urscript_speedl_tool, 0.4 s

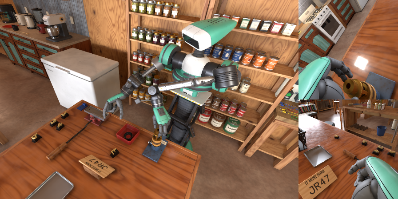R -164 581 566, 0 78 -63, -100 0 0, 48, tips 15 3 125, 15 90 126, 7 43 74, -10 41 66, -21 40 59. L 83 625 519, -1 100 -1, -46 0 89, 41, tips 15 -19 124, 24 -75 126, 6 -74 125, -10 -40 66, -21 -39 60. Base. Camera 794, 4 62 78, 100 -6 0

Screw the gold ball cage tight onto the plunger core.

speedl(in_tool([0.000, 0.000, 0.000, 0.00, 0.00, 0.00]), a=5) # right
rq_move(126) # right
set_thumb([0.000, 0.000, 0.000]) # right
set_index([0.000, 0.000, 0.000]) # right
set_middle([0.000, 0.000, 0.000]) # right
set_ring([0.000, 0.000, 0.000]) # right
set_little([0.000, 0.000, 0.000]) # right
speedl(in_tool([-0.002, 0.000, 0.000, 0.00, 0.00, -1.87]), a=5) # left
rq_move(147) # left
set_thumb([0.000, 0.000, 0.000]) # left
set_index([0.000, 0.000, 0.000]) # left
set_middle([0.000, 0.000, 0.000]) # left
set_ring([0.000, 0.000, 0.000]) # left
set_little([0.000, 0.000, 0.000]) # left
set_base([0.000, 0.000, 0.000])
